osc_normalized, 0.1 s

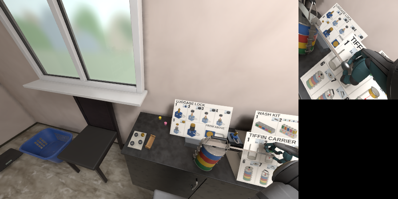R 409 -363 211, 2 15 -99, 95 31 6, 10, tips 13 21 91, 14 55 92, 5 33 55. Base. Head 13 35. Camera 25 177 734, 80 18 -57, 22 -97 0

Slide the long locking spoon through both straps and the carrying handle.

[-0.003, 0.007, 0.003, 0.000, 0.000, 0.000, 1.00, 0.000, 0.000, 0.000, 0.000, 0.000, 0.000, 0.000, 0.000, 0.000, 0.000, 0.000, 0.000, 0.000, 0.000]
